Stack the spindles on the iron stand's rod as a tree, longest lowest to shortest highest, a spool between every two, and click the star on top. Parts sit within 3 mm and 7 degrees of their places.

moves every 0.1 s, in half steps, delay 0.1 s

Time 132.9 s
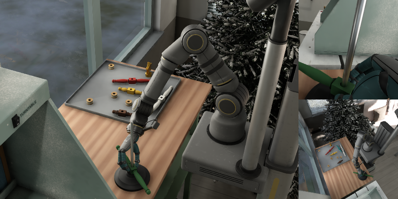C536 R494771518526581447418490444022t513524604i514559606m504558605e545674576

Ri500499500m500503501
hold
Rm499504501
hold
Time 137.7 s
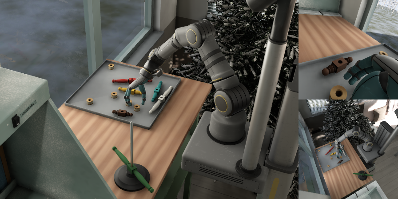C536 R494776615508588453401500483039t513514604i518565605m503566605e553683602

Rt500509499i500494500m500495500
Rt500495501i500502501m500500501
Rt500500501i500499500m500498500
Rt500502500i500496500m500493500
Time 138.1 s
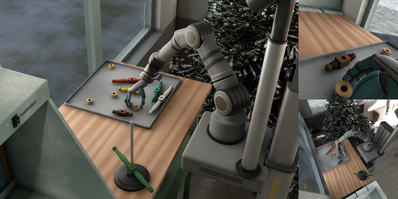C536 R494778615508588453401500483032t513518605i518562605m504563605e552684602

Rt500505500m500490500
Rt500505500i500496500m500495500
Rt500502500i500496500m500495500
Rt500505499m500498500
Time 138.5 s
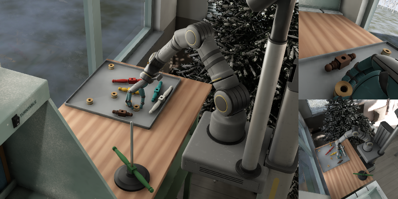C536 R494778615508588453401500483024t513521605i518558605m504558605e552684602

Rt501516495i500490497m500495498
Rt502527490i499484495m500492497
Rt503528488i499483493m500490496
Rt503528488i499482493m500489496
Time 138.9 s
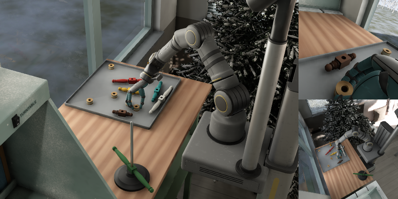C536 R494779615508588453401500483020t513524604i517556605m504557605e552684602

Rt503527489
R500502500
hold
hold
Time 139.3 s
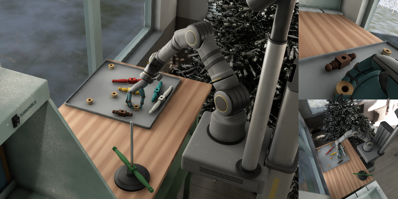C536 R494779615508588453401500483020t513524604i517556605m504557605e552684602

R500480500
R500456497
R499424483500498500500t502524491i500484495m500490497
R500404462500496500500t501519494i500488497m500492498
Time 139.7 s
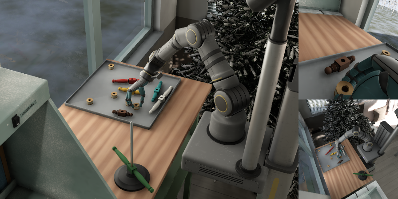C536 R494774614508588453401500483018t514525604i517553604m503557605e554681600

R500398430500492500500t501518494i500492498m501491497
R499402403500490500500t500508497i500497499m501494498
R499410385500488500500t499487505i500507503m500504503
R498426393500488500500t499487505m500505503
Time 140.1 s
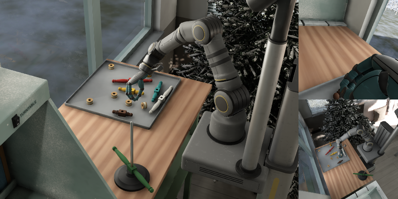C536 R494758602510588454402500479000t513537601i517547603m504549603e559671589

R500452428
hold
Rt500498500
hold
